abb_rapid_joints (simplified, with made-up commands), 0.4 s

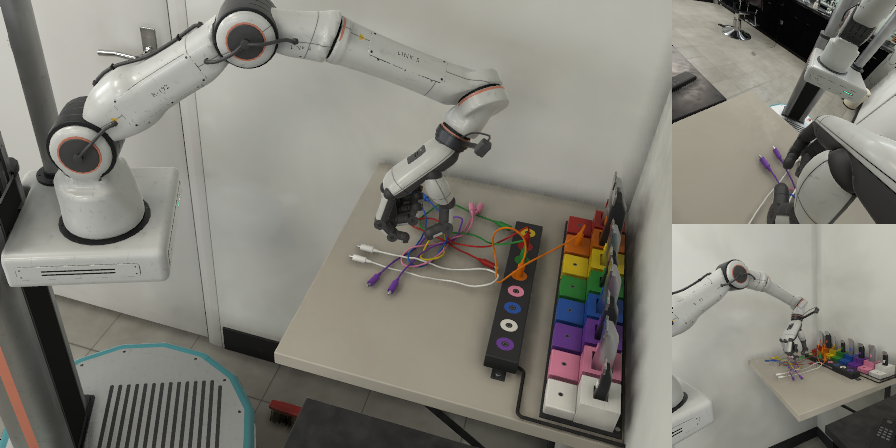R joints 3 49 63 -148 -119 48, 653 -102 91, 15 -22 -96, -98 9 -17, 12, tips 24 43 154, 25 91 156, 9 62 106, -14 57 94, -31 56 84. Torso joints 525. Base. Camera 392 -1119 919, 8 79 -61, 100 -9 2
MoveAbsJ [3.0,49.0,62.7,-148.4,-118.8,48.3], v10, fine, tool0;
g_MoveTo 12.2;
Set_thumb [24.2,42.7,154.2];
Set_index [24.8,90.8,156.5];
Set_middle [9.1,61.6,105.5];
Set_ring [-13.9,57.1,93.7];
Set_little [-30.6,56.0,84.4];
Set_torso [524.7];
Set_base [0.0,0.0,0.0];

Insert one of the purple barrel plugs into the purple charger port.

MoveAbsJ [-0.7,52.6,64.4,-153.5,-131.0,55.4], v150, fine, tool0;
g_MoveTo 12.4;
Set_thumb [24.0,42.6,154.2];
Set_index [24.8,90.9,156.5];
Set_middle [9.1,61.8,105.8];
Set_ring [-14.1,57.2,93.1];
Set_little [-30.0,56.0,83.8];
